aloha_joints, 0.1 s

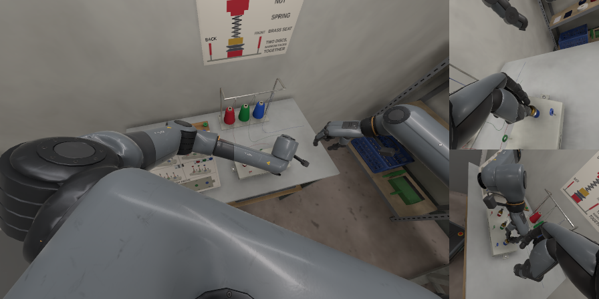R joints 35 69 -41 104 102 -62 -52, 530 -229 222, -1 0 -100, 15 99 -1, 21, tips 17 20 123, 26 72 125, 6 44 75, -13 40 67. L joints 45 15 -81 83 9 -67 83, 518 -111 93, 0 -1 -100, -99 16 0, 3, tips 16 -38 123, 24 -57 124, 6 -57 124, -14 -43 56. Torso joints 855. Base. Head 22 62. Camera 109 24 741, 44 17 -88, 37 -93 0
[0.781, 0.263, -1.410, 1.457, 0.149, -1.171, 1.455, 0.03, 0.016, -0.038, 0.123, 0.024, -0.057, 0.124, 0.006, -0.057, 0.124, -0.014, -0.043, 0.056, 0.606, 1.196, -0.723, 1.810, 1.782, -1.085, -0.912, 0.22, 0.017, 0.020, 0.123, 0.026, 0.072, 0.125, 0.006, 0.044, 0.075, -0.013, 0.040, 0.067, 0.855, 0.000, 0.000, 0.000, 0.380, 1.083]

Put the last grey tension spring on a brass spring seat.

[0.779, 0.262, -1.412, 1.452, 0.144, -1.167, 1.458, 0.02, 0.016, -0.037, 0.123, 0.024, -0.058, 0.124, 0.006, -0.058, 0.124, -0.013, -0.043, 0.056, 0.606, 1.196, -0.723, 1.812, 1.782, -1.085, -0.912, 0.22, 0.017, 0.020, 0.123, 0.026, 0.072, 0.125, 0.006, 0.044, 0.076, -0.013, 0.040, 0.067, 0.855, 0.000, 0.000, 0.000, 0.379, 1.082]
